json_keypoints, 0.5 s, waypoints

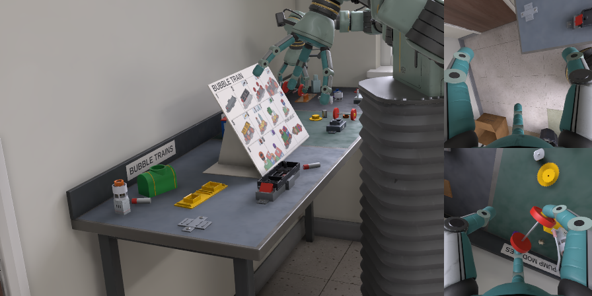R 281 -709 129, 0 -20 -98, 62 77 -16, 85, tips 0 -48 147, 46 26 147, -44 27 147. L 458 299 333, 46 9 -88, -16 -97 -19, 142, tips 0 82 147, 71 -41 147, -71 -41 147. Base. Camera 642 1478 566, -3 -96 -29, -100 5 -7
{"right": {"points": [281.3, -684.6, 246.5, 248.8, -749.2, 137.2, 313.8, -667.9, 120.7], "thumb": [0.0, -48.1, 146.9], "index": [45.7, 25.7, 146.9], "middle": [-44.2, 26.5, 147.0]}, "left": {"points": [403.4, 287.9, 438.8, 445.0, 220.6, 317.5, 471.4, 377.7, 347.7], "thumb": [0.0, 82.0, 146.6], "index": [71.1, -41.0, 146.5], "middle": [-71.1, -41.0, 146.5]}, "base": [0.0, 0.0, 0.000]}

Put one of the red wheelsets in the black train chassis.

{"right": {"points": [240.5, -555.3, 346.1, 258.9, -643.6, 254.7, 279.8, -560.5, 224.0], "thumb": [0.0, -48.4, 146.9], "index": [37.9, 26.5, 146.2], "middle": [-37.9, 25.3, 145.9]}, "left": {"points": [403.0, 289.2, 438.3, 444.4, 221.7, 317.1, 470.9, 378.8, 347.0]}, "base": [0.0, 0.2, 0.000]}
